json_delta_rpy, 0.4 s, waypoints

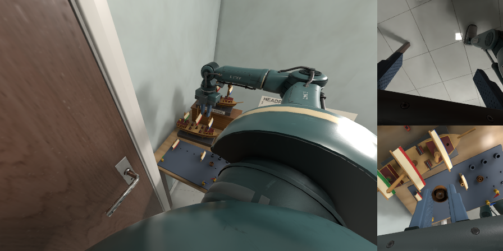R 366 -518 242, 0 1 -100, -100 -3 0, 22. L 76 426 76, -1 1 -100, -1 -100 -1, 110. Base. Head -49 41. Camera 85 -63 622, 49 -57 -66, -75 -66 0

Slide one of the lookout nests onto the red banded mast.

{"right": {"position": {"x": 64.9, "y": -22.0, "z": 43.9}, "rotation": {"roll": -0.4, "pitch": 0.3, "yaw": 0.7}, "grip": 0.17}, "left": {"position": {"x": -0.1, "y": 0.0, "z": 0.0}}, "base": {"forward": -0.2, "left": 0.0, "turn_left": 0.0}}
